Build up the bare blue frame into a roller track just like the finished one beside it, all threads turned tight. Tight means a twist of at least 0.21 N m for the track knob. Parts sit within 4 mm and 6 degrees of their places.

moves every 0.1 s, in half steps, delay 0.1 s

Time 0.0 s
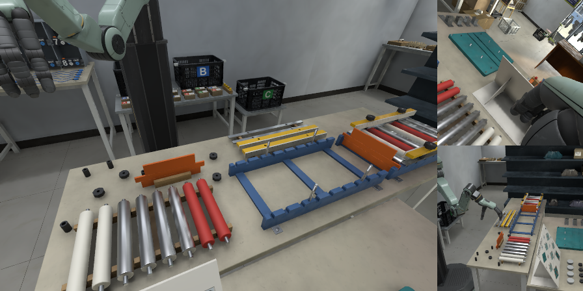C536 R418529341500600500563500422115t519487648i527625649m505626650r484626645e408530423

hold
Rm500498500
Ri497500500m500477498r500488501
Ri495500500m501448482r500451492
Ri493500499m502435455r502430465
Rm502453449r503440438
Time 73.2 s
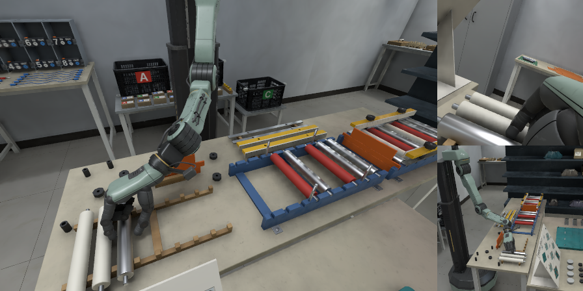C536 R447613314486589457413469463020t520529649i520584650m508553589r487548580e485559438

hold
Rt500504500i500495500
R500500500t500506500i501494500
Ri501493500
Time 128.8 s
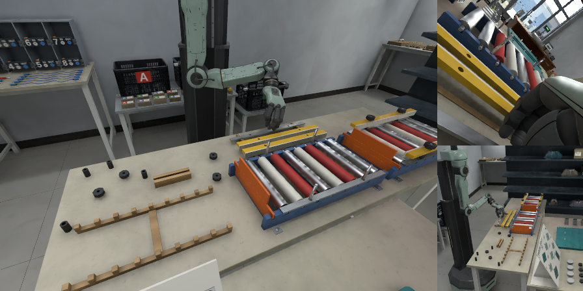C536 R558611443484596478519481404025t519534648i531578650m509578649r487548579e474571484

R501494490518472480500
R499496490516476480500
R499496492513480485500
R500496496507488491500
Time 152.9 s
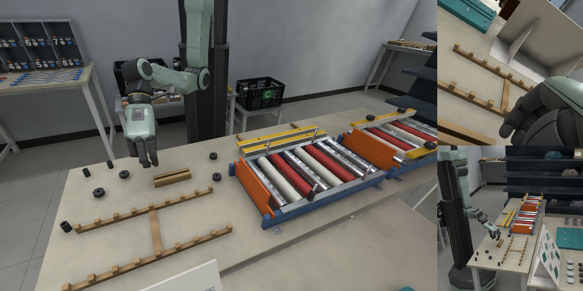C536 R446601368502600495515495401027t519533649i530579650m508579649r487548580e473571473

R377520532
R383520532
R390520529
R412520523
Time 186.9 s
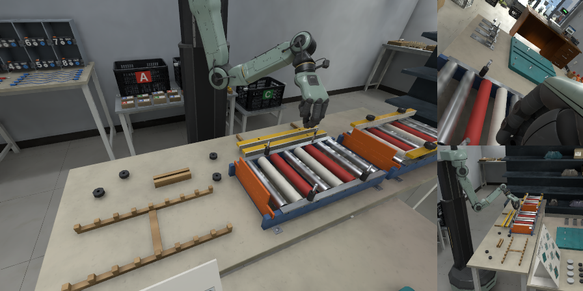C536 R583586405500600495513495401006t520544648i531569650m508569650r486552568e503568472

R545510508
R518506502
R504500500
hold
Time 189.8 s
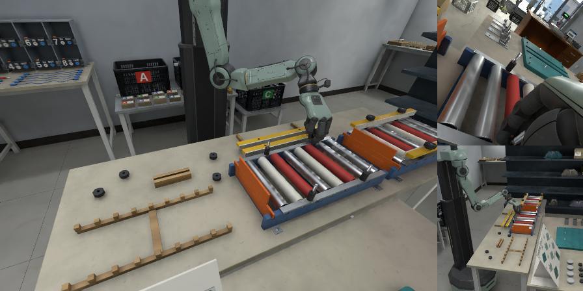C536 R591604408502600492514491401007t520543648i531569650m508569650r486552568e504568474

Rt500499500i500501500m500501500
Rt500499500i500501500m500501500
Rt500497500i500503500m500503500
Rt500492500i500509500m500508500r500498503
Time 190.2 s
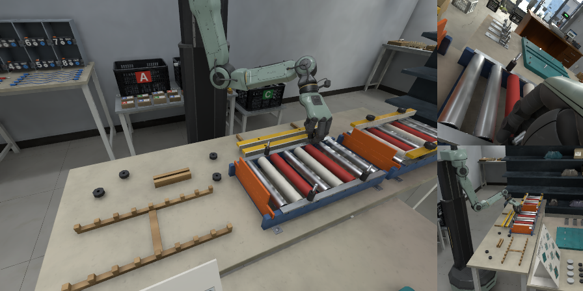C536 R591604408502600492514492401010t520542649i531571650m508571650r486552568e504568474

Rt500492500m500508500r501497507
Ri499506500r501497508
Rm500502500r501498508
hold
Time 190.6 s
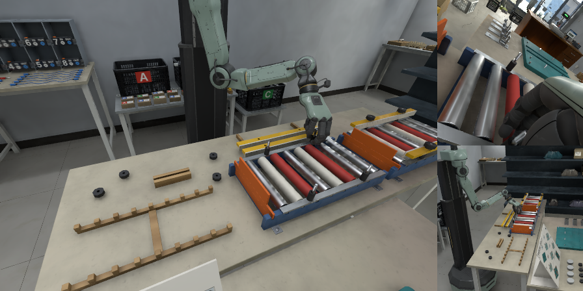C536 R591604408502600492514492401026t520534649i531579650m508579650r487549575e504568474

R500496500r500500503
R500486500
R500472500
R500458500r500500501
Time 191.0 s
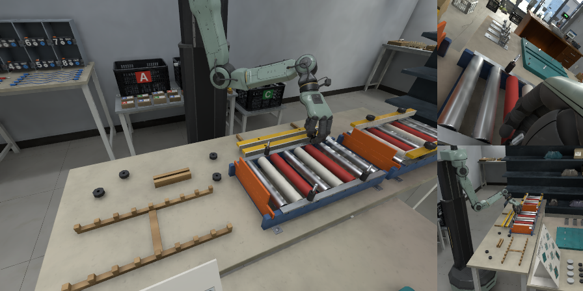C536 R591602408502600492514491401027t520533649i530579650m508579650r487549579e504568474

R500448500
R500452500
R500464500i500499500
R500480500
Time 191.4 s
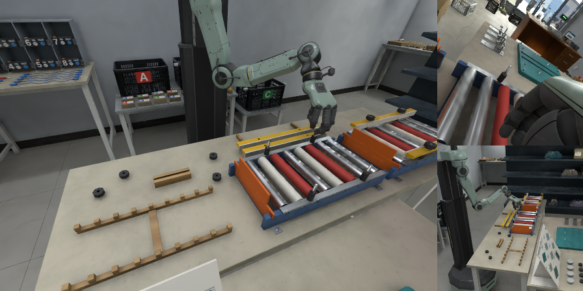C536 R591592408502600492514491401027t520533649i530579650m508579650r487548580e506567473

hold
hold
hold
R500496500
R500486500e500486500
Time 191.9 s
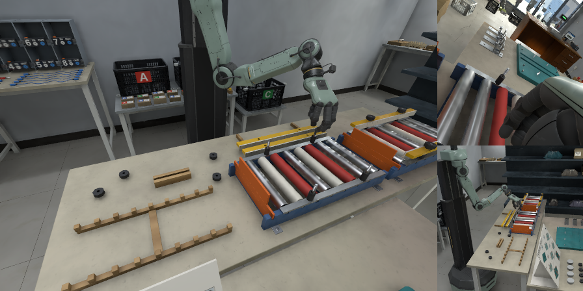C536 R591590408502600492514492401026t520533649i530578650m508579650r487548580e507567473

R500470500e500470500
R500458500e500460500
R498450500e504458498
R498452500e502458500
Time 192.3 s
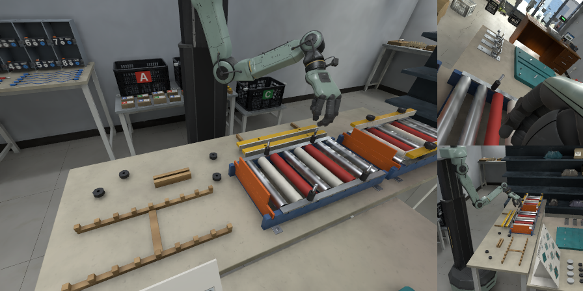C536 R591583408502600492514491401026t520533649i530578650m508579650r487548580e508561473

R500456500e502458500
R500462500e500458500
R500460500e500458500
R500460500e500458500
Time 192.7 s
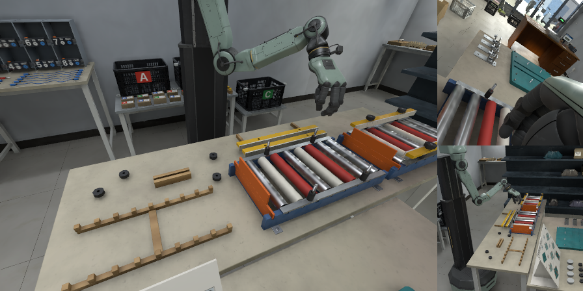C536 R591573408502600492514492401026t520533649i530578650m508579650r487548580e508552472

R500458500e500458500
R498458500e500458500
R498464500e498460500
R500478500e496466502
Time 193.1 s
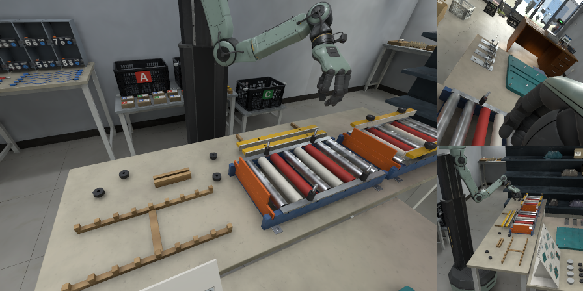C536 R591564408502600492514492401026t520533649i530578650m508579650r487548580e508543472

hold
hold
hold
hold
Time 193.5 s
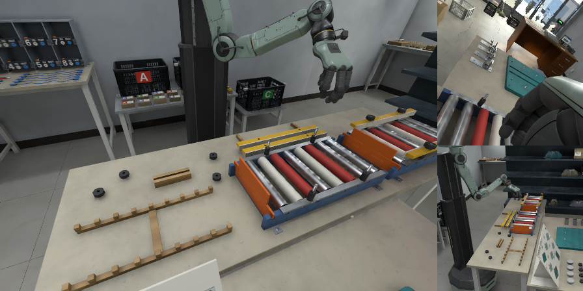C536 R591562408502600492514492401026t520533649i530578650m508579650r487548580e507538473

hold
R492512505500484502500t500498500i500503500m500502500
R485526512502466504500t500497500m500503500
R479530514505450506500
R479526514505438508500
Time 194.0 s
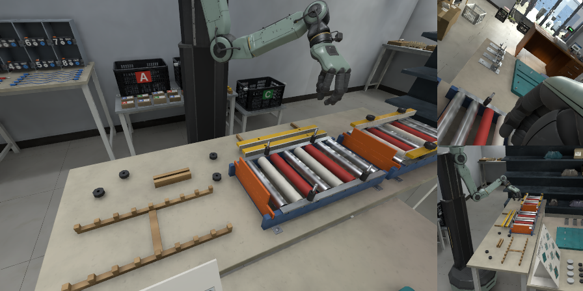C536 R590565409501600493527493404030t520532649i530581650m508581650r487548580e503540474

R481522514505432510500
R483520514505432510500
R483522514505434510500
R483520514505434510500
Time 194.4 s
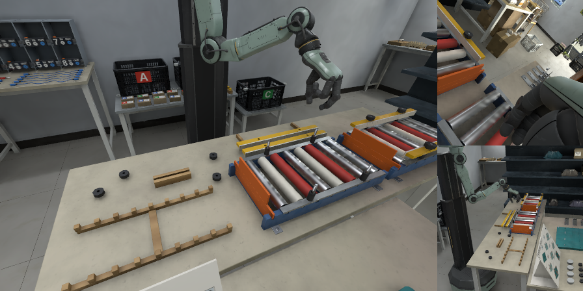C536 R585570412496600496569499428032t520530649i530581650m508582650r487548580e494542475

R481522514505434510500
R481522514505432510500
R481524514503430510500
R481524516501430510500
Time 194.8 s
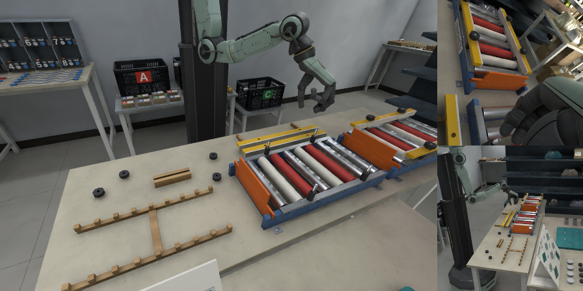C536 R581575415491599495595507471032t520530649i530581650m508582650r487548580e493542474

R481524516501430510500
R482524518501430508500
R480526518501432508500
R480526518499432508500
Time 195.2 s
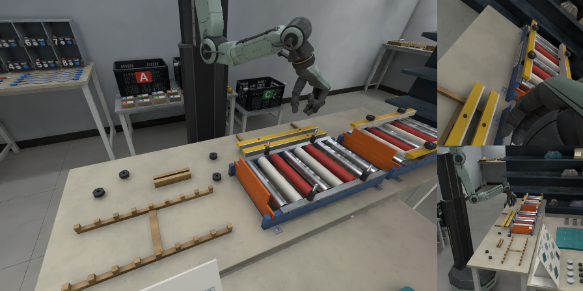C536 R577580419488599490596514524032t520530649i530581650m508582650r487548580e495541469

R480526518497430506500
R482528520496430504500
R482530518496430504500
R481530516497430506500
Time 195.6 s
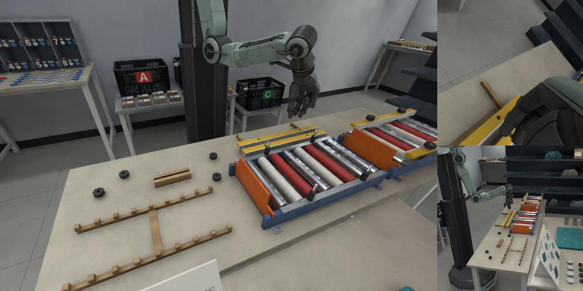C536 R573586423492598482571519568032t520530649i530581650m508582650r487548580e498540466

R483532512495430507500
R483536510495430507500
R483538508497430506500
R484538504499432506500
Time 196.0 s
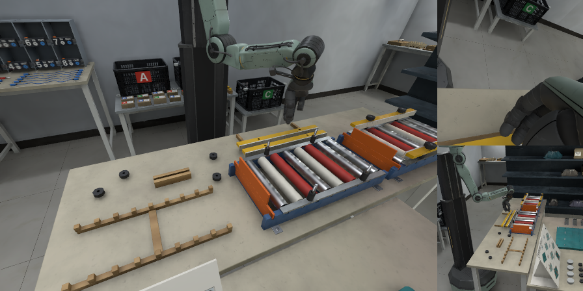C536 R569594425499597476525524594032t520530649i530581650m508582650r487548580e502539465

R486538501499436506500
R488538501499440506500
R490534499500454504500
R492528499500470502500
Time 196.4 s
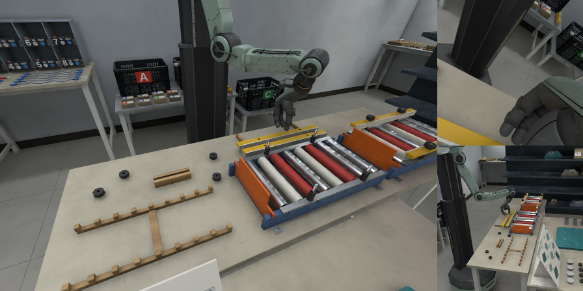C536 R566602426507597476476525594032t520530649i530581650m508582650r487548580e506537464

R496516498500484500500
R498506500500494500500
R500500500
hold
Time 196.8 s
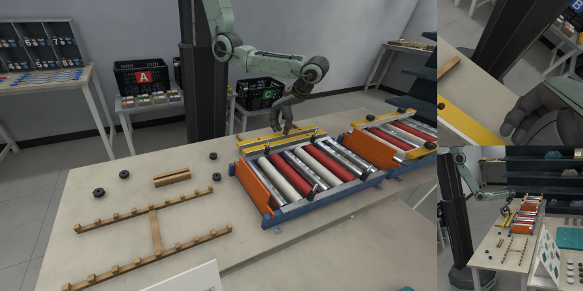C536 R566606426510597478462524589032t520530649i530581650m508582650r487548580e507537464

R500500500
R500510500
R498522502500502502500
R498524502
R500520502
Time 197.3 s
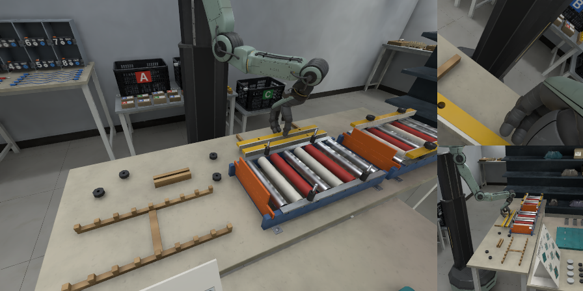C536 R565609426509597478462524589032t520530649i530581650m508582650r487548580e508537463

R500512500504500502500
R500504498508500503500
R502500496510500503500
R500502498510500503500
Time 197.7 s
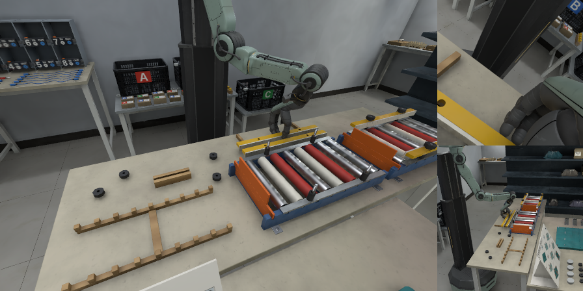C536 R565612426508598481462521590033t520530649i530581650m508582650r487548580e510536462

R500500498506500503500
hold
hold
Rt500501500i500498500m500499500
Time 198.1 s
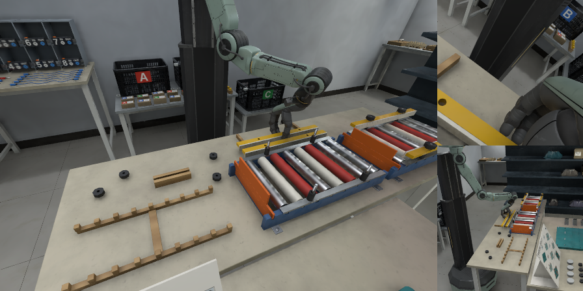C536 R565612426506599486462515591032t520531648i530581650m508582650r487548580e512535459

Rt500505500i500494500m500496500
Ri500494500m500495500
Rt499500500i500493500m500495500
Rt500498500i500498499m500495500
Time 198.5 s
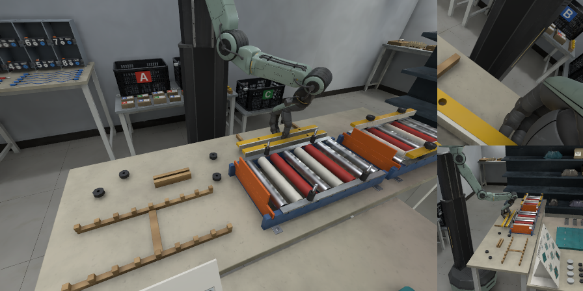C536 R565612426506599486462515591026t520533649i531577651m508579650r487548580e512535459

Rt500503499i500496499m500499499
Rt501516497i499494498m500496498r500500498
Rt502527493i499489497m500492496r500500496
Rt503530490i498486495m499489495
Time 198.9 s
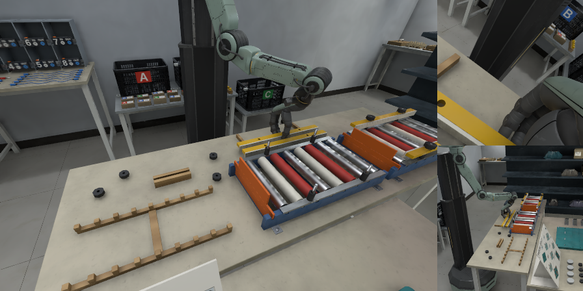C536 R565612426506599486462515591024t520532649i531575650m508576649r487549580e512535459

R500496500t503528491m499488495r500500496
R500490500i497484495m499487495r500500497
R498478502492500497500r500500497
R498468504483500494500i498484495r500500497
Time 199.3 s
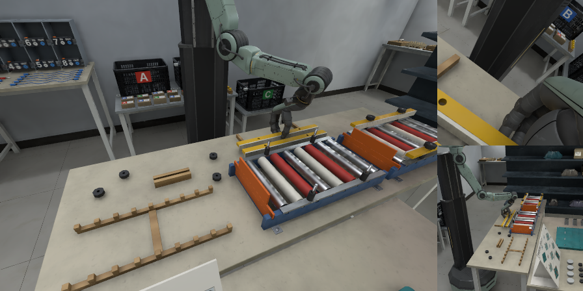C536 R565611426506599486462515591022t520535648i531576650m508576649r487549574e512535459

R502454498485516489500
R507442487492536485500r500501497
R512440477498552480500
R517442468500562478500r500501497
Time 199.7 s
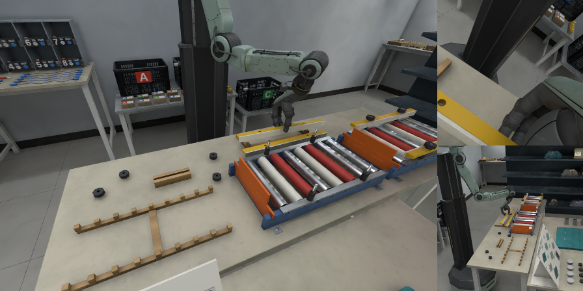C536 R566601425510596475476527593022t519535648i531575650m508576650r487549571e505538464

R518446460502566482500
R518452456507568485500r499501498
R519460450509568489500
R519466444510568495500
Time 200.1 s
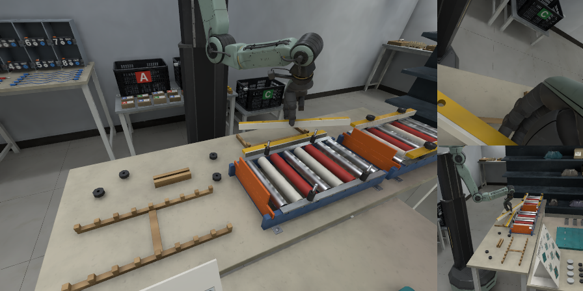C536 R570590416510595472527525593022t519535649i531575650m508576650r487550568e501538463

R520474438510570499500
R520482434510570503500
R521486432509568505500
R521488430507568505500
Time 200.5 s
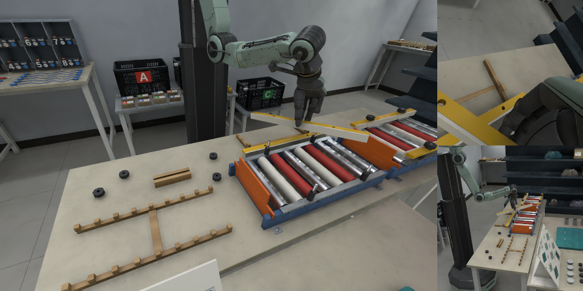C536 R574584403497597478571518568022t520535649i531575650m508576650r486551568e503536456

R519490430507570505500
R519492428506570503500
R519494426504570500500
R519494428502570500500
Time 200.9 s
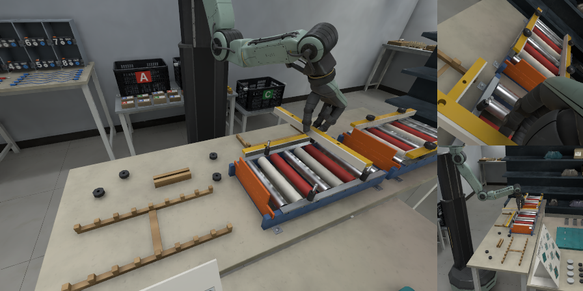C536 R578582388484598489595518524022t520535649i531575650m508576650r486551568e507533448

R517496430502570498500
R519496430500570496500
R517500432500570496500
R517500432499570494500
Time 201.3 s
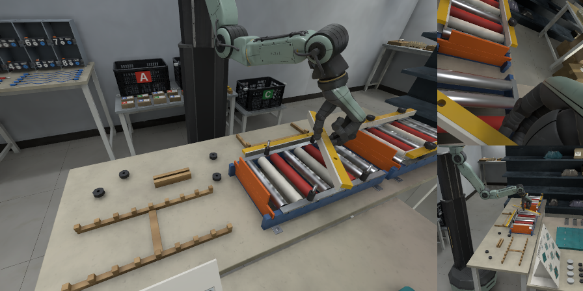C536 R582582372483598502595517472022t520535649i531575650m508576650r486551568e510529443

R515504432497570494500
R515506432498568496500
R514510440498564496500t504528491r500501500
R513516446496556498500
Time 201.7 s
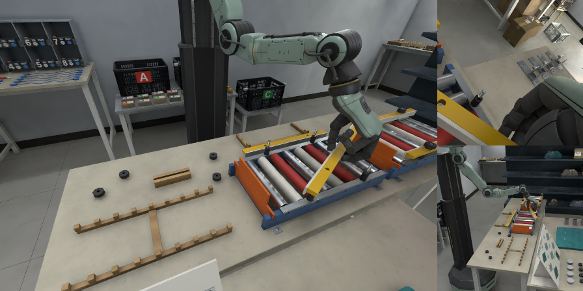C536 R586583357490599511568515428022t519535649i531575650m508576650r486551568e515525438

R510524461496542498500
R508526475496526500500
R503518490498514500500
R500506498
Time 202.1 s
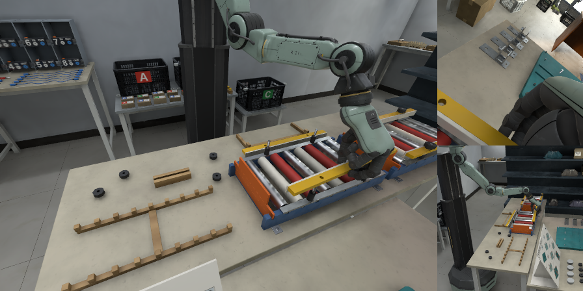C536 R588587348495599512541513410022t520535649i531575650m508576650r486551568e521519433

hold
hold
R500504504500500502500
R498512504500502502500
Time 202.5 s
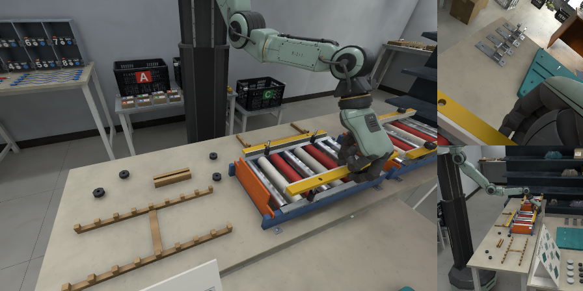C536 R588588348495599512539513409022t520535649i531575650m508576650r486552568e521519433

R498512502
R500510502
R500508500
R500508500
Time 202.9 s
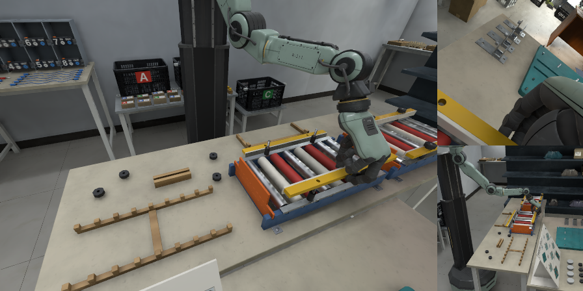C536 R588591348495599512538513408022t520535649i531575651m508576650r486552568e521519433

hold
hold
hold
R498516500502500500500
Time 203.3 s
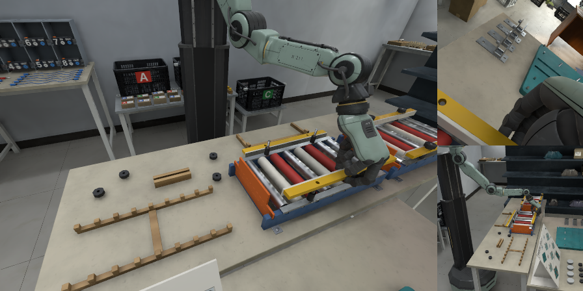C536 R588592348495599512538513408022t520535649i531575651m508576650r486552568e521519433

R498532498
R500528498
R500518500
hold
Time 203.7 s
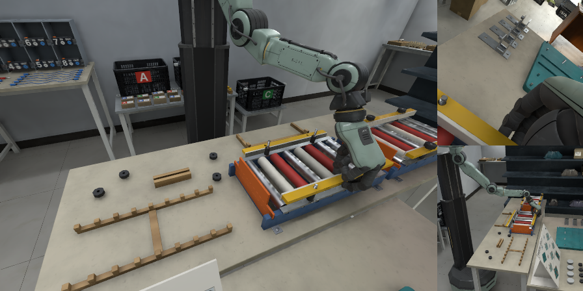C536 R588597348495599513538514409021t520535649i531575651m508576650r486552568e522517432

Ri497483494
hold
hold
R500500500t503521493i498487496m500490496
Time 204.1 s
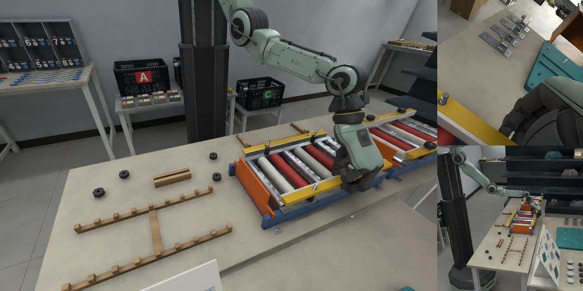C536 R588598348495599513538514409021t520535649i531575650m508576650r486552568e522517432

Rt501507498i499496499m500497499
Rt500499500i500501500m500501500
R498500500
Ri500501500m500501500
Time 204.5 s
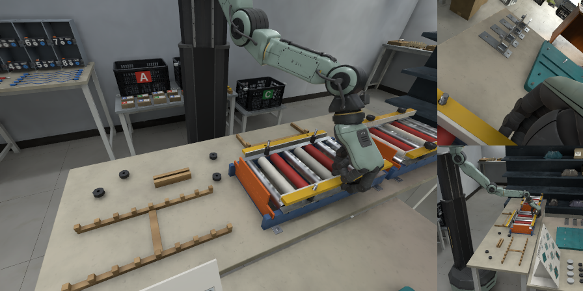C536 R588598348495599513538514409024t520534649i531576651m508577650r486552568e522517432

Rt500500499i500501500m500501500
R500500500t500498500i500503500m500503500
Rt500496500i500507500m500505500r500499503
Ri500505499m500504500r500499506
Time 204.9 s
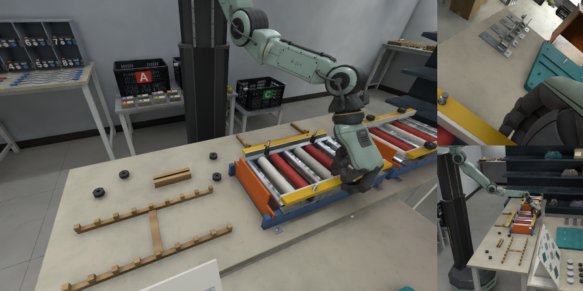C536 R588598348495599513538514409027t520532648i531578651m508579650r486552568e522517432

Rt500499500i500502499m500502500r500499506
R500496500r500499507
R500484500i500499500r501499506
R498468502500500498500r501498505
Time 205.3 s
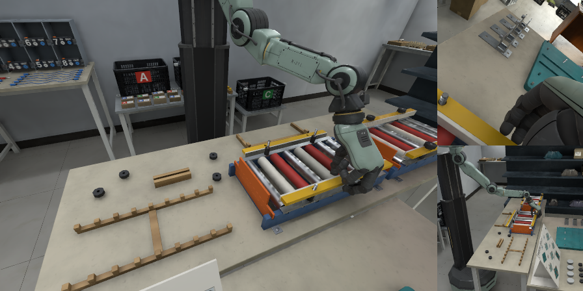C536 R588598348495599513538514409034t520530649i531583650m508582650r486550574e522517432

R497460512496500496500
R495458527489500495500
R491470547485500495500
R483490570485500495500
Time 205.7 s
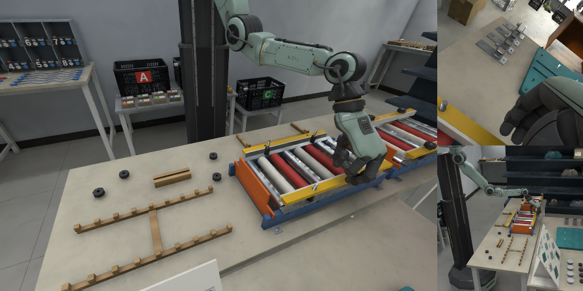C536 R588590351497600509538509408033t520530649i531582650m508582650r487548579e518523438

R478504587485500495500
R474514599487500495500
R470520607489498495500
R467526616489498495500
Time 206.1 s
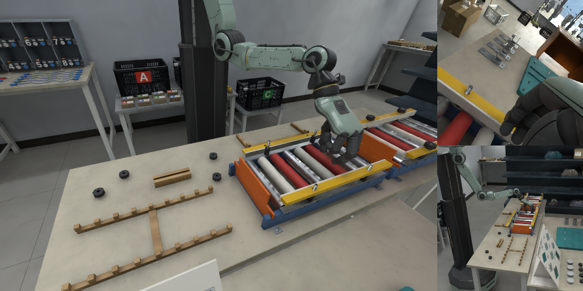C536 R584590368501600497538497408033t520530649i531582650m508582650r487548579e507535457

R466528620489500495500
R466530622487500495500
R466532622487500495500
R469536612487498495500
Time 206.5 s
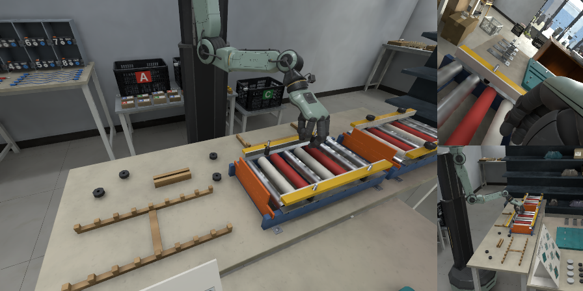C536 R576595393505599488538487409033t520530649i531582650m508582650r487548579e489542477

R473538595489498495500
R482538566494500497500
R490536539498500498500
R498524516
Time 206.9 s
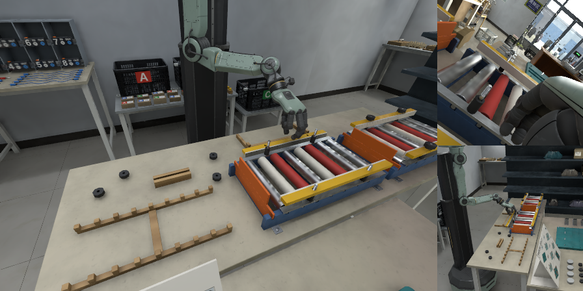C536 R571602413508597479538478410033t520530649i531582650m508582650r487548579e473543487

R500510504
hold
R498500500500500500500
hold
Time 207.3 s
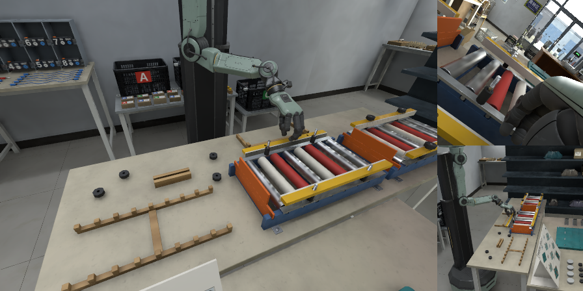C536 R570605415508598479538478410033t520530649i531582650m508582650r487548579e472543487

hold
R502508500
R500518502
R500522502
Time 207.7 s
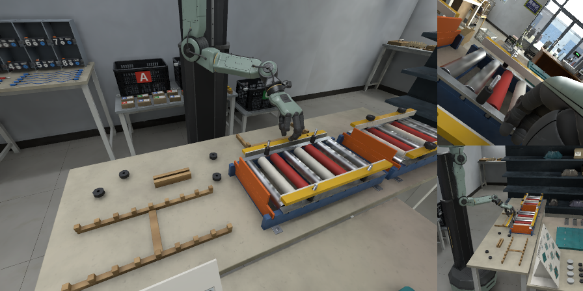C536 R570606415509597479538478410033t520530649i531582650m508582650r487548579e472543487

R500522500
R500520500
R498516500
R500508500
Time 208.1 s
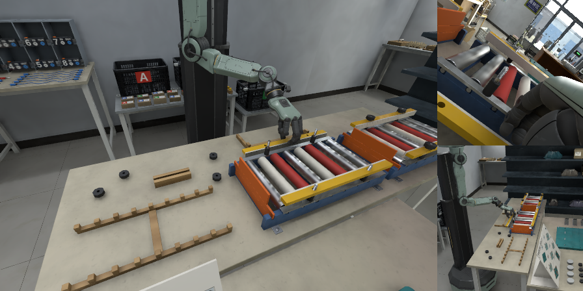C536 R570611415509597479538478410033t520530649i531582650m508582650r487548579e473543487

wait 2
Rt500501500i500499500m500498500
Rt500505500i500495500m500495500
Rm500495500
Rt500504500i500495500m500499500
